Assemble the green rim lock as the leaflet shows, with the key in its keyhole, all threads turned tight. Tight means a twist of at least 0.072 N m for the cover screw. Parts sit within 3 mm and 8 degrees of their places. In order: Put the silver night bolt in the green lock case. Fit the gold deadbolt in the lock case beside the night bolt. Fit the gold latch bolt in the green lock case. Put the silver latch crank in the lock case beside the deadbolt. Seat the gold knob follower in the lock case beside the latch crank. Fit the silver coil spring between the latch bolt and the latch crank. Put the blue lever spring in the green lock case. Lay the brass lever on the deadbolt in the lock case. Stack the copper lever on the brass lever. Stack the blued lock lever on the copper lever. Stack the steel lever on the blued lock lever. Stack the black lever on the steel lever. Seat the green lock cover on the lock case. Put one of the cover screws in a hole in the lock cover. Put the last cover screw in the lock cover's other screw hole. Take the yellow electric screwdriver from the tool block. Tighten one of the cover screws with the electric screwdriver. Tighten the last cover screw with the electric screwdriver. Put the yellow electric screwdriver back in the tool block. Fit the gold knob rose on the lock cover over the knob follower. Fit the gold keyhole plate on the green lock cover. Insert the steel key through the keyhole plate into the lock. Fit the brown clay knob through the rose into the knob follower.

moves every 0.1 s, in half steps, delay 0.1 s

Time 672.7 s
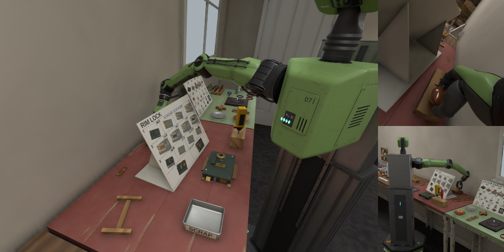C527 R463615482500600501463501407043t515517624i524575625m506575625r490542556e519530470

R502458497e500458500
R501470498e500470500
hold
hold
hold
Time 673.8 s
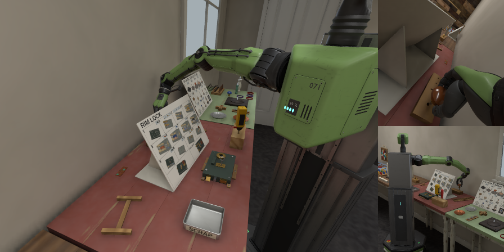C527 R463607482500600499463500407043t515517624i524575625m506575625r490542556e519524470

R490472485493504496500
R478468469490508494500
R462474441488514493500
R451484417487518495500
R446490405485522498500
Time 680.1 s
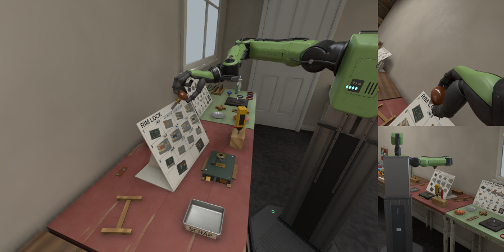C527 R494551410443577472424437484043t515517624i524575625m507575625r490543555e569513495

R526542508496508491500
R540562514495514485500
R546574520494518483500
R554580522495520481500
R561582523496522479500
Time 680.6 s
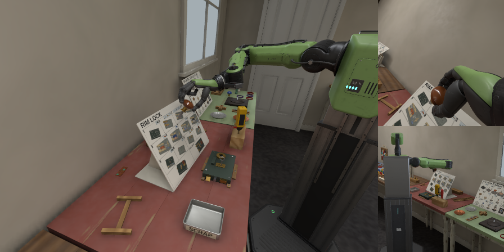C527 R504566414450583475415447497043t515517624i524575625m507575625r490543555e574529497

R567578524497524477500
R568576525498524476500
R570574526501524475500
R573572526502526473500
R572566523503526474500
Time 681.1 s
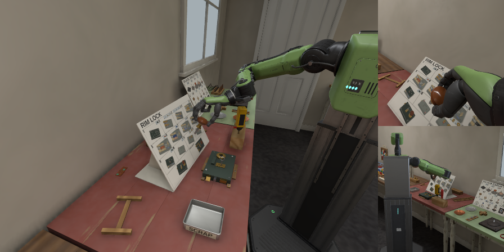C527 R519584420461591483408463514043t515517624i524575625m507575625r490543555e586551496

R569562521504526472500
R563554515506522473500
R557548509506520473500
R543536506506516478500
R530526501504510484500
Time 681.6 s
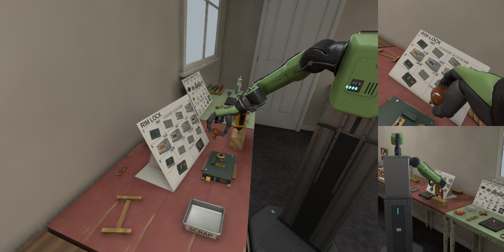C527 R536599425481598493407484533043t515517624i524575625m507575625r490543555e599571487

R514514499503504490500
R505504499
hold
hold
R504502498503502495500
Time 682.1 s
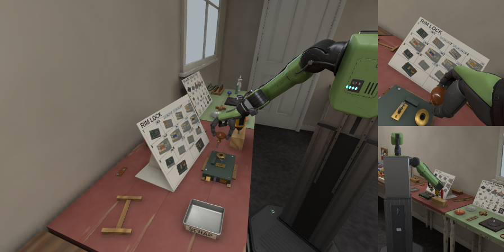C527 R539601426486599495407489535043t515517624i524575625m507575625r490543555e601574485

R508508493506502490500t501521495
R517520487506502481500
R520530481508500474500
R515538486505500480500
R506540494500500488500
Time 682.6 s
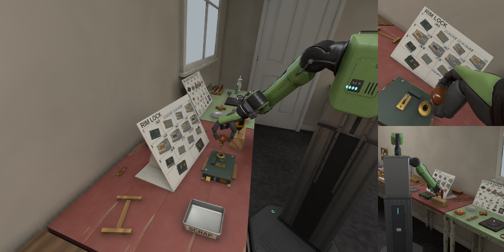C527 R543606423500600500407500536043t515517624i524575625m507575625r490543555e603584473

R502532501
R502518501
hold
hold
hold
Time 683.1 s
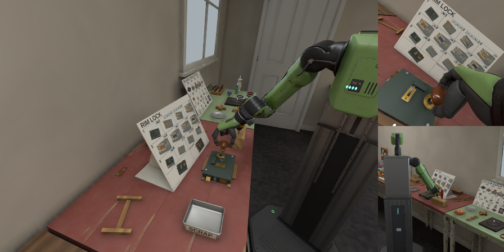C527 R543612423503600499407503536043t515517624i524575625m507575625r490543555e605584473

hold
R500500500
hold
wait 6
R500498500499500502500
R497498501499502502500
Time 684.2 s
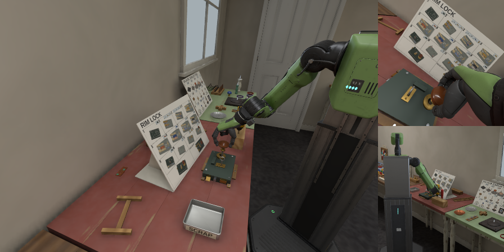C527 R543612423503600499407503536043t515517624i524575625m507575625r490543555e605584474

hold
R498498499
R498498499500502500500
hold
hold
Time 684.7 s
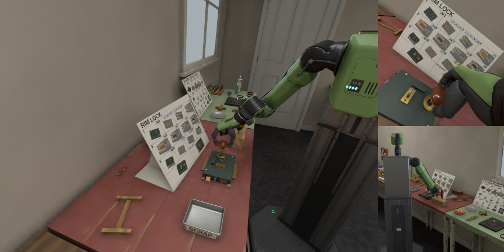C527 R542612423503600499407503537043t515517624i524575625m507575625r490543555e605584473

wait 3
R498500499499498502500
hold
R499502502
R500504500
R500506500
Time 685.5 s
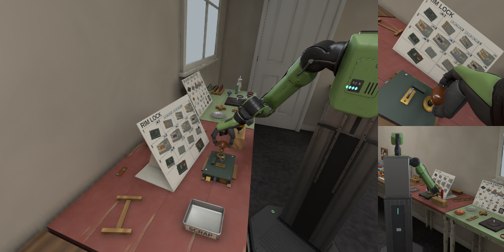C527 R542612423502600498407502537043t515517624i524575625m507575625r490543555e605584474

R500508500
R500508500
R500508500498500499500
R500508500
R500506500
